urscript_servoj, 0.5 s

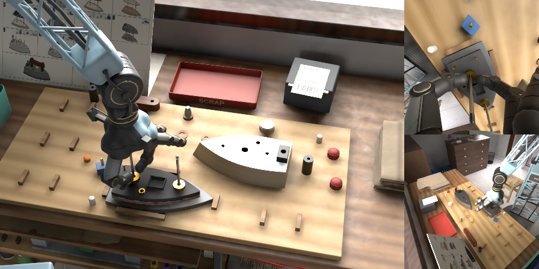R joints 0 36 -32 128 46 24 -26, 513 -234 65, 3 -3 -100, 73 -68 4, 15, tips 0 -20 158, 30 127 154, 0 18 161, -30 126 155. Torso joints 520. Base. Camera -401 -324 1088, 71 -5 -71, -8 -100 -2
servoj([-0.0034, 0.6339, -0.5517, 2.2363, 0.8009, 0.4255, -0.4515])
rq_move(231)
set_thumb([0.000, -0.020, 0.158])
set_index([0.030, 0.127, 0.154])
set_middle([0.000, 0.018, 0.161])
set_ring([-0.030, 0.126, 0.155])
set_torso([0.520])
set_base([0.000, 0.000, 0.0000])

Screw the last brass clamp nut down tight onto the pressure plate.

servoj([0.2624, 0.5747, -0.2585, 2.2332, 0.4928, 0.3556, -1.2752])
rq_move(228)
set_index([0.030, 0.128, 0.154])
set_ring([-0.030, 0.125, 0.156])
set_base([0.000, 0.000, 0.0003])
